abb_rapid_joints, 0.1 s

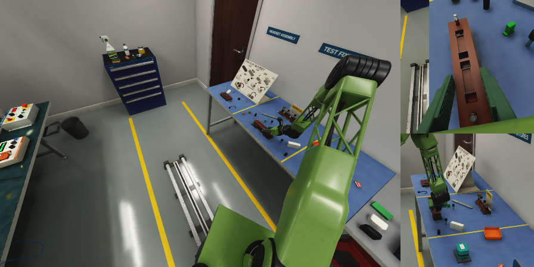R joints 5 61 105 -72 -41 -162, 939 83 49, 42 60 -68, 82 -58 0, 40. Torso joints 816. Base. Camera 9 230 892, 58 29 -76, 45 -89 0
MoveAbsJ [4.5,60.9,105.4,-72.4,-41.4,-162.0], vmax, fine, tool0;
g_MoveTo 40.5;
Set_torso [815.6];
Set_base [0.0,0.0,0.0];

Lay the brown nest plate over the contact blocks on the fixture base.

MoveAbsJ [4.5,61.3,105.3,-72.0,-41.5,-162.4], vmax, fine, tool0;
g_MoveTo 31.3;
Set_base [0.0,0.1,0.0];
